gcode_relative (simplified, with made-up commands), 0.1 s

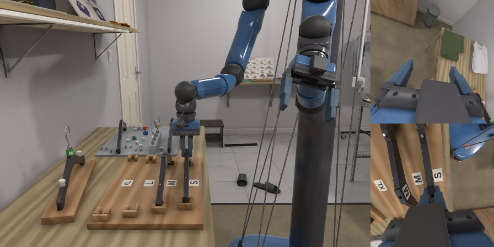R 495 97 140, 0 0 -100, -96 29 0, 15. L 335 539 379, 40 50 -77, 91 -31 27, 94. Base. Camera 767 1115 528, -25 -94 -25, -97 26 -2

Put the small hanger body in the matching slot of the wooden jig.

T1 G91 G1 X0.0 Y-0.1 Z-3.7 A0.0 B0.0 C0.0 S0.0
